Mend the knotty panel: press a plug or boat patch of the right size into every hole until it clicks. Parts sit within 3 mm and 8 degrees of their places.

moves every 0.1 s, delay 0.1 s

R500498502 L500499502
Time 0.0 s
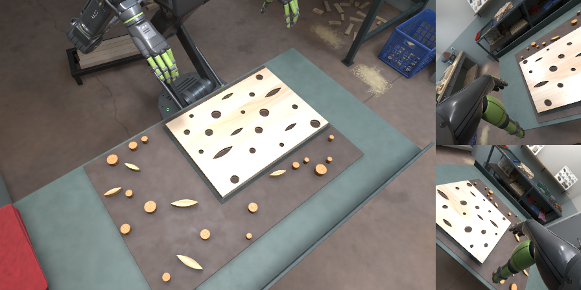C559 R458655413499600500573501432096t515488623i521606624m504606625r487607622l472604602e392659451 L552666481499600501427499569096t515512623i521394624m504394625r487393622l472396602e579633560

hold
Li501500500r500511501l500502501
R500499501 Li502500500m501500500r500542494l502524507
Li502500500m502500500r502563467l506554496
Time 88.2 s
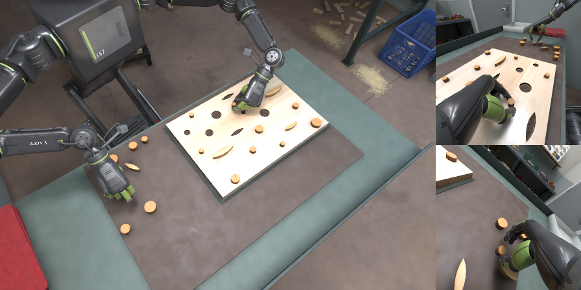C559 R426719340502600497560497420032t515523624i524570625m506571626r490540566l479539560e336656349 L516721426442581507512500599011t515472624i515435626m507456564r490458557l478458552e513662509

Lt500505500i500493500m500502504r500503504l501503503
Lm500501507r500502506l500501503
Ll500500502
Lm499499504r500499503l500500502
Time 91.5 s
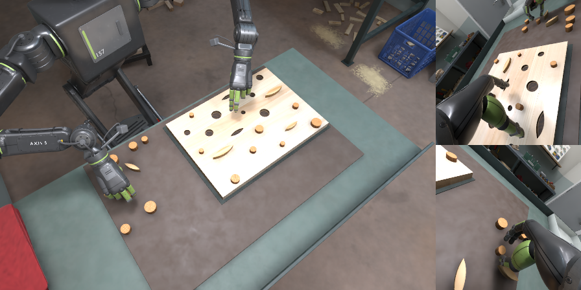C559 R426719340502600497560497420032t515523624i524570625m506571626r490540566l479539560e336655349 L516709426499600498512503599096t515512623i523398626m506394625r490460566l479461559e511645525

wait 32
L499500501499495500500t500487502i500506500m501509501
L499501501499490500500t500483502i500509500m501513501
L499501501500486500500t500486501i500509500m500512500
L499501501500484500500t500490499i500509499m500511499
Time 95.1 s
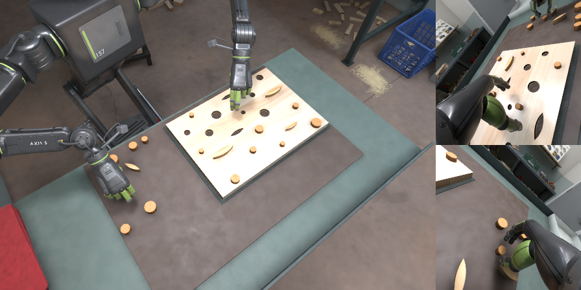C559 R426719340502600497560497420032t515523624i524570625m506571626r490540566l479539560e336655349 L516710426499600497498503600075t515497625i523407626m507406626r490460566l479461559e511644526

L499501501500484500500t500491499i500510499m500511499
L499502501500484500500t500488500i500510500m500512500
L499502500500484500500t500488500i500512500m500512500e500495498
L498502501500484500500t500490500i500512500m500512500
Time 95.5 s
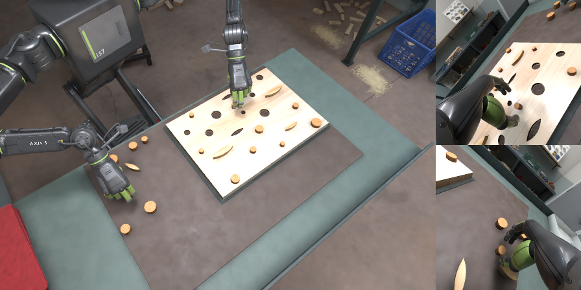C559 R426719340502600497560497420032t515523624i524570625m506571626r490540566l479539560e336656349 L516711427500600497474503596048t515483624i523421626m506421625r490460566l479461559e510643525

L498501501500484500500t500491500i500512500m500512500
L499501501500483500500t500498500i500502500m500502500
L499502501500483500500t501484496i500508498m500507498r500500498l500500499
L499502500499484500500t500499500i500502500m500501500r500500499l500500501
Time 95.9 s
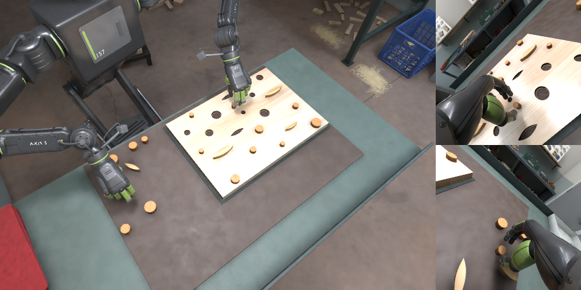C559 R426719340502600497560497420032t515523624i524570625m506571626r490540566l479539560e336656349 L515712427501600497451503587028t515473624i523431625m506430625r490460566l479461559e511644524

L500501500499488500500t501487496i499508498m500508498r500500498l500500499
L499500501500492500500t499504502i500499501m500500501r500500501l500500501
Lt500492498i500504499m500504499r500500499l500500499
Lt499507502i501497501m500498501r500500501l500500501
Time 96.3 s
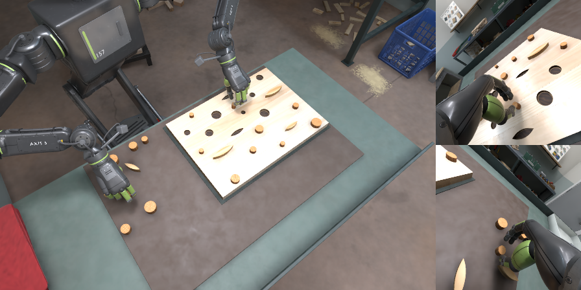C559 R426719340502600497560497420032t515523624i524570625m506571626r490540566l479539560e336656349 L515713427501600497439503580018t515468623i523435625m506435624r490460565l478461559e511644522

Lm500498501
hold
R499500501 L500500500
R499505501 L500505501500500499500
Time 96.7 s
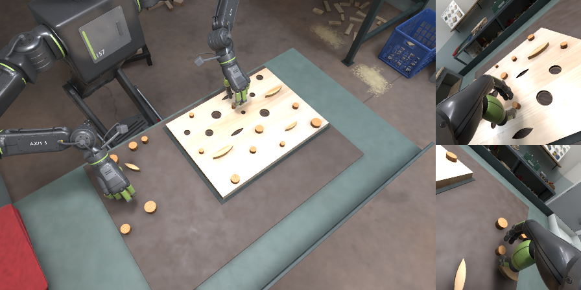C559 R426719340502600497560497420032t515523624i524570625m506571626r490540566l479539560e336656349 L515713427501600497440503580025t515473624i524433625m506433625r490460566l478461560e512644522

R499510501500500501500 L500511501
R500511502 L500512501
R500509501t500501500m500499500 L500510501t500499500
R499507500t501509498i500496499m500496498r500500499l500500499 L499507501t501491498i499503499m500504499r500500499l501500499
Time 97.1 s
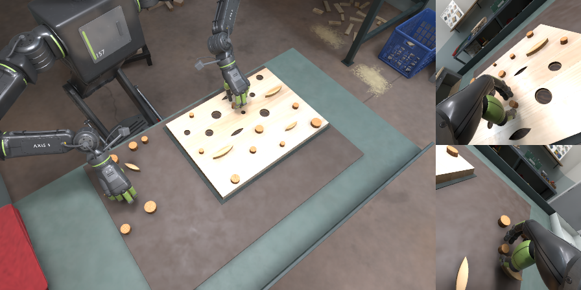C559 R426724340501600498560497420031t515524624i524570625m506570625r490540566l479539560e337657349 L515718427502600497440503580025t515473624i524433625m506433625r490460566l478461560e512647521

R499504501t500505500i500496500m500495500r499500500l501500500 L499504501t500495500i500504500m500505500r500500501l501500500
R499502501i500496500m500496500r500500501 L500502501r500500501
Rt500501501i500497501m500497501r500500501 Lt500499501i500503501m500504501
Rt500503500i500496500m500496500 Lt500497500i500504500m500503500
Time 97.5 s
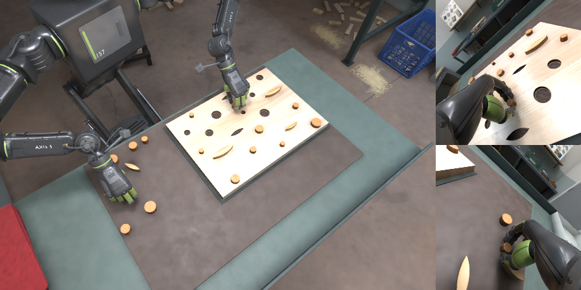C559 R426726340501600498560497420022t515528624i524565625m506566625r490540566l479539560e337658349 L515720427502600497440503580016t515468624i524437625m506438625r490460566l479461560e512648520

R500497501t501508498i500497499m500496499r500500499l500500499 L499497501t501493498i500503499m500504498r500500499
R500493501t502520493i499491497m500490496r500500497l500500497 L499493501t502482494i499509497m499509496r500500497l500500497e500493500
R500488501t503527489i498487495m500487494 L499489501t502478491i498511496m499511495
R501480502499497500500t502524491i498487496r500500497l501500497 L500489500t502478491i498513496r500500497
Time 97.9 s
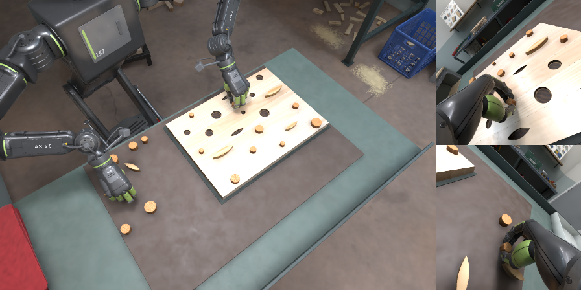C559 R427723340501600497560497420015t516533623i524563625m506563625r490540564l479539557e337656349 L515717427502600497440503580008t516464623i524439625m506442624r490460564l479461557e512645521

R502475504500494500500r500500497 L502491499i498512496r500500497l501499498
R508474512500492500500t502522492i498488496m499488495r500500497l501500498 L508491496t502481492r500500497l501499498
R515478521500491500500t502520493i498490497m499489496r500500497l500500498 L512493493t501483493i498510496m500508496r500500497l501499498
R523486530500490500500t501517494i498492497m499491496r500500497l500500498 L515494492t501485495i498509497m500507497r500500497l500500498
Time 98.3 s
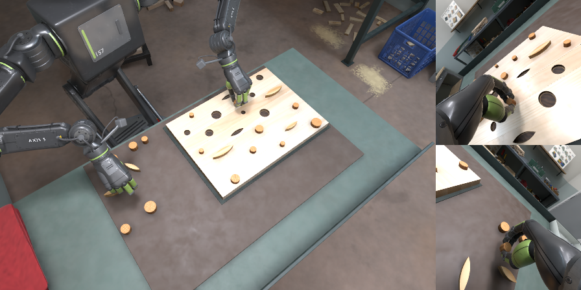C559 R430713345502600497569497427014t515533624i524563625m506562625r490540560l479539555e338653349 L519714425502600497439503580008t515463623i524440625m506442624r490460561l479460555e512644519

R528493538500490500500t501514495i499493498m500493497l500500498e532495493 L515496491t501487495i498508497l500500498e501498496
R530496542500490500500t501512496i499494498m500494497r500501498l500501498e539495493 L512502493t501487496m500506498r500499497l500500498e501499491
R529497541500490500500t501511497m500494498e539498495 L508507497t501488496i498507497m500505498l500499498
R530498541500490499500r500501498l500501499e543500498 L504508498
